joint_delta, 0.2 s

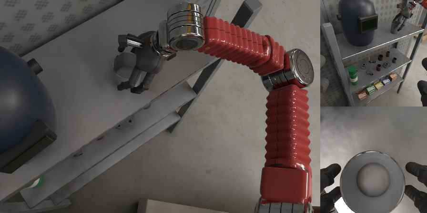R joints -34 79 64 110 -90 91 -89, 404 -547 460, 47 9 -88, 18 -98 0, 88, tips 19 -52 147, 18 52 147, -18 52 147, -18 -52 147. L joints 71 45 -25 111 -68 76 -102, 448 112 657, 19 -91 -37, -98 -21 0, 126, tips 18 74 147, 18 -74 147, -18 -74 147, -18 74 147. Torso joints 630. Camera 345 -240 1197, -5 -29 -96, -98 -16 10

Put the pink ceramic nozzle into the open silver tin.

R513494519502507529499490t500508500i500495500m500495500r500504500 L500500500501500500500500
